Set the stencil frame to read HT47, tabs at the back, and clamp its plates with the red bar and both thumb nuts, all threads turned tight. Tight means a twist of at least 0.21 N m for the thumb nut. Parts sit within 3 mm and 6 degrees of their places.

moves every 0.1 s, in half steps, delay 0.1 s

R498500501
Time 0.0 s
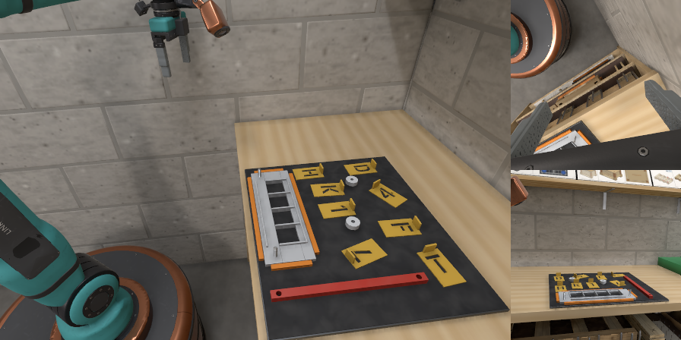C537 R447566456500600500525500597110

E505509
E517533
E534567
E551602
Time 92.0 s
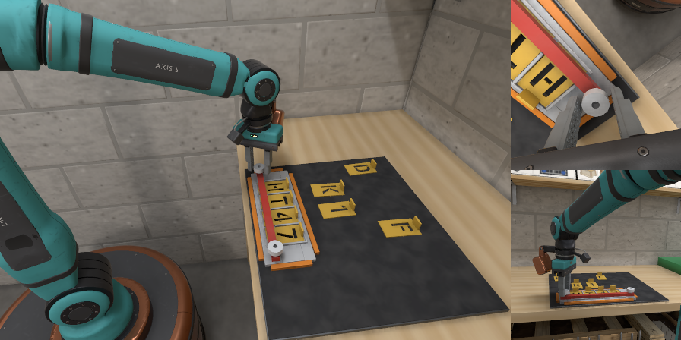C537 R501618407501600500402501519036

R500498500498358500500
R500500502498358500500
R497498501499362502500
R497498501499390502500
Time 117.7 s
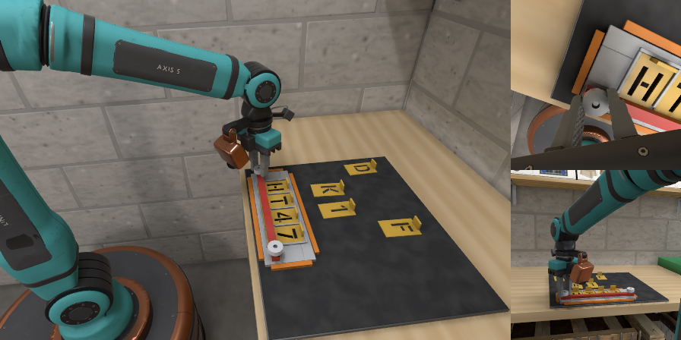C537 R501619407500600500564500423027

hold
hold
R499500502500504500513
hold
hold
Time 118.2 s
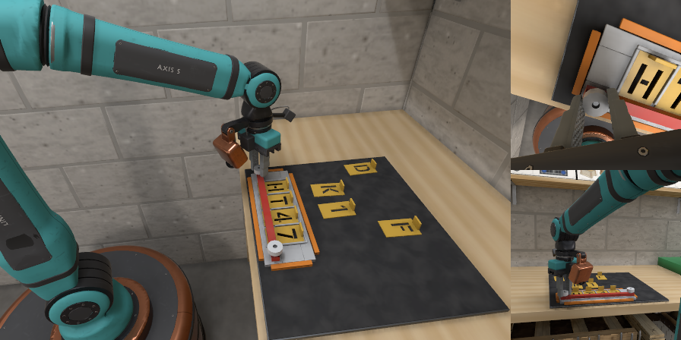C537 R501619407500600500562500422039

hold
hold
R499492502
R498482499
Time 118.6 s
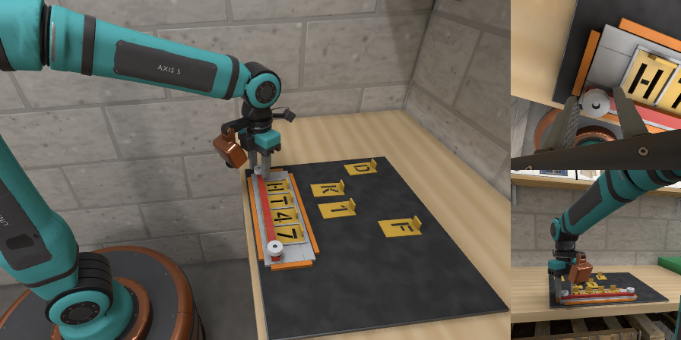C537 R501619407500600500562500421040

R498466496500490500500
R499456489500478500500
R501456476500452500500
R503464463500428500500
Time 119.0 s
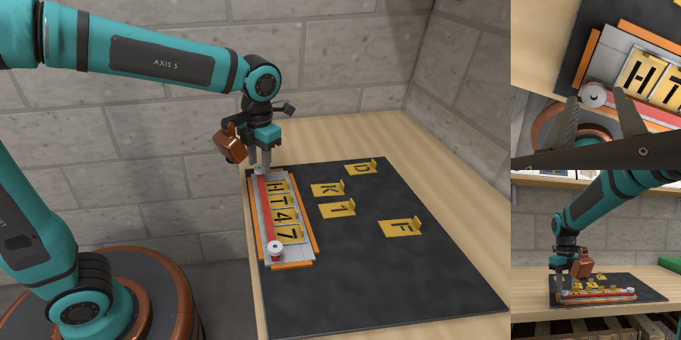C537 R501613405500600500570500428040

R503480448500402500500
R504490439499386498500
R504496434499376498500
R505498433499372498503
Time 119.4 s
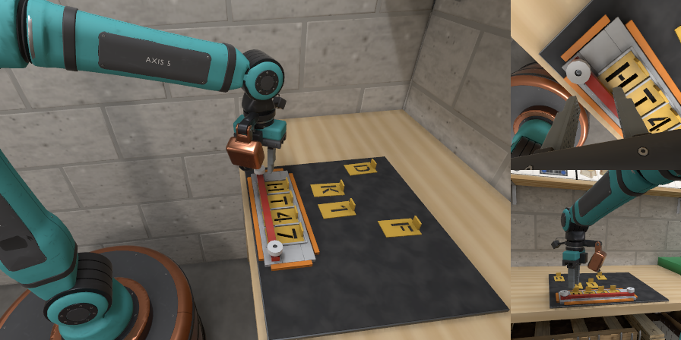C537 R502611396500600500598500480040

R505498434500372500500
R505500434498372500500
R505498434498372500500
R505498434499372497500
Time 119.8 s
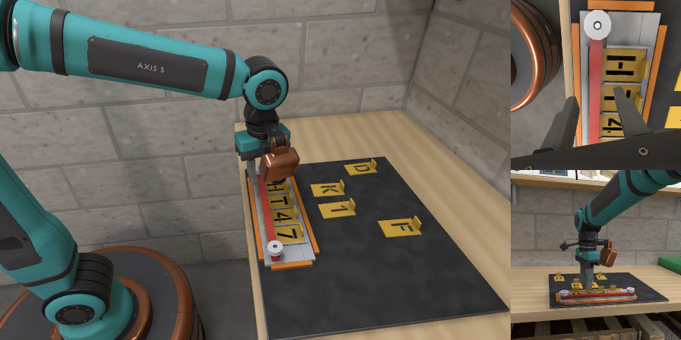C537 R503611385500600500586500551043

R506498434498372499500
R505500433498372499500
R506500434499372498500
R505500434499372498500
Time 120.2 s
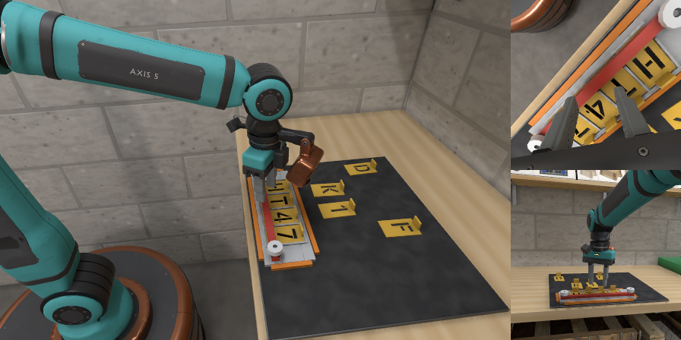C537 R504611373500600500530500595043

R504498434500372500500
R504498435498372500500
R506498434498372500500
R506498434498372500500
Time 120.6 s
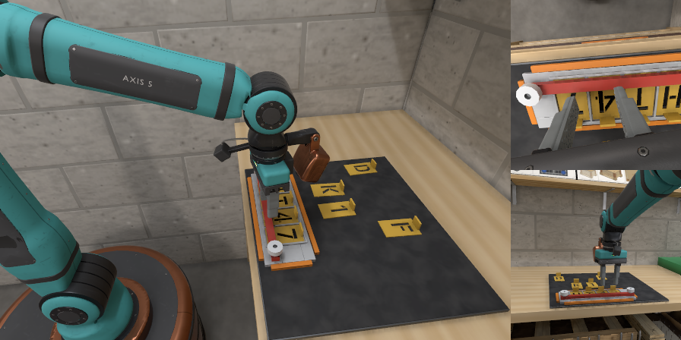C537 R505611362500600500459500591043

R505498434498372499500
R505498433500372500500
R506498435500374500500
R505498441500382500500
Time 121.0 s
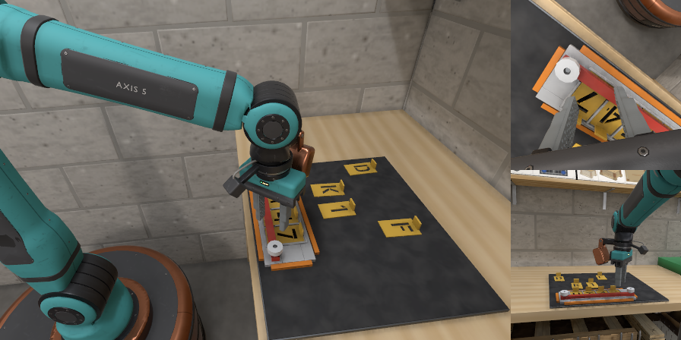C537 R506610351500600501409500541043

R505500447497398499500
R503502462498422500500
R501504474498448500500
R500508488498472500500
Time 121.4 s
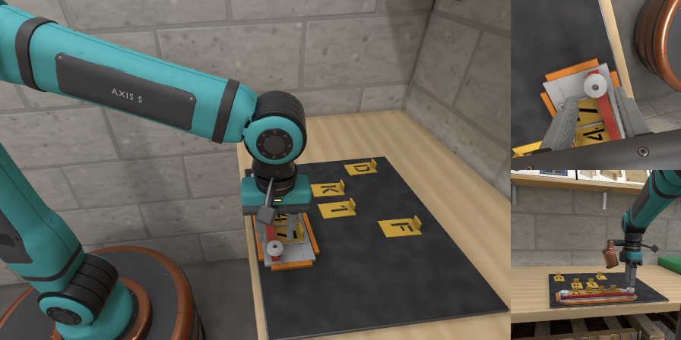C537 R507611344500600500400500491043

R498512496
hold
R500506502500500500500
R500500502
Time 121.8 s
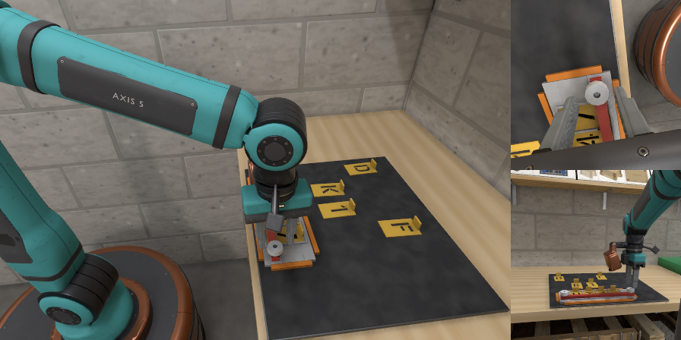C537 R507613343500600500401500486043

hold
hold
R495506503
R495516503
R495526503
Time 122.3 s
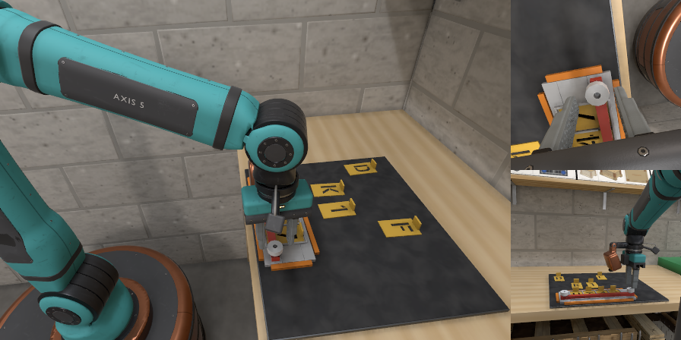C537 R507614343500600500401500486043

R495530503
R497524504
R498514502
R500506502
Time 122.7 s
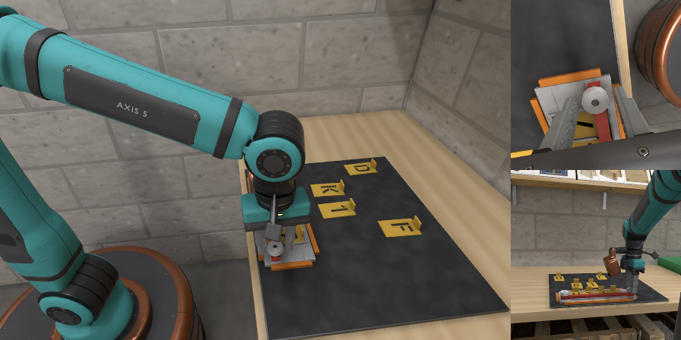C537 R507618343500600500401500486043

R498502502500500500460
R500500502500500500460
R498498502500500500461
R498498502
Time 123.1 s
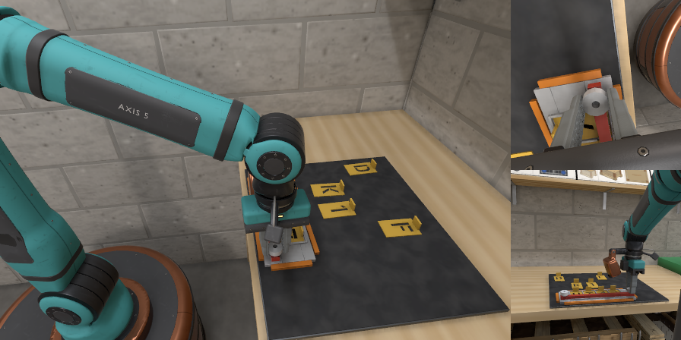C537 R507618343500600500401500486027

R498498502500504500500
R498498502500526500500
R498498502500554500500
R498500502500590500500
R498500502500616500500
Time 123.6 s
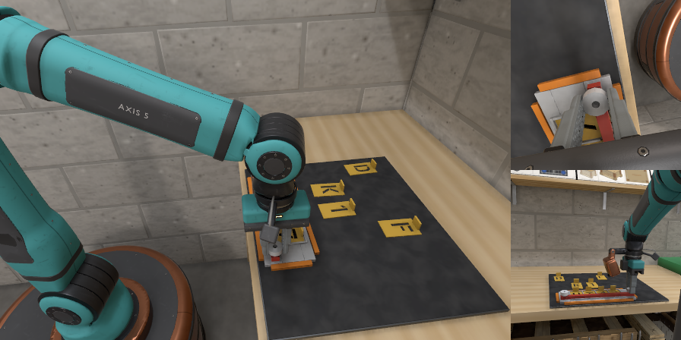C537 R507618343500600500400500503027

R498500502500634500500
R499500502500642500500
R496500502500644500500
R497500502500644500500
